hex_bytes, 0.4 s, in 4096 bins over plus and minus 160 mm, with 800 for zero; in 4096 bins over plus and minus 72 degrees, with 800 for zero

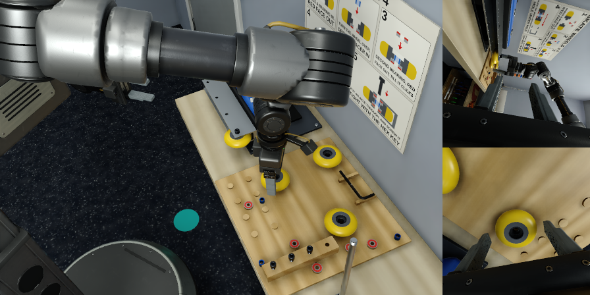R 25 825 634, 0 100 0, -23 0 -97, 90. L -296 723 876, 92 0 -40, 0 -100 -1, 46. Camera 1605, -10 74 66, 99 13 0

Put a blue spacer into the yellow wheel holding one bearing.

79B8F36A180775C8508B7800800800800800800956
